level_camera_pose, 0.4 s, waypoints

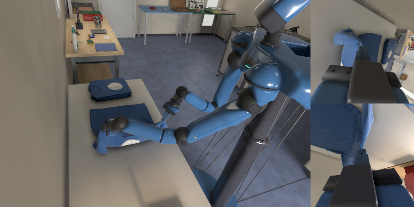R 142 858 976, -39 90 -17, 79 24 -57, 2. L -217 859 846, -50 72 48, -16 -62 76, 3. Base. Camera 1061, 6 60 80, 99 -10 0
R536714494461590483579524443002 L446715462450572548484438576003 B500500500

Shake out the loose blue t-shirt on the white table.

R541726478471593478582513445001 L451727446452576543482443580000
